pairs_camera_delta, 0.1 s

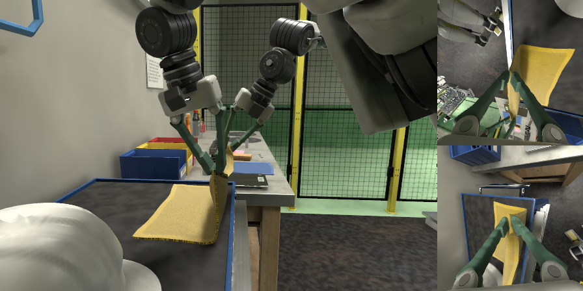R 27 1 781, -50 80 33, 87 43 25, 5. L -6 38 519, 30 89 34, -92 18 34, 3. Camera 1238, 0 -98 -18

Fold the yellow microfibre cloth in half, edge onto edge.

R: position x=-4 y=+2 z=+1 rotation rx=-1.4 ry=+1.4 rz=+0.5 grip=+2 | L: position x=-6 y=+2 z=+0 rotation rx=-0.4 ry=-1.4 rz=-0.6 grip=+3
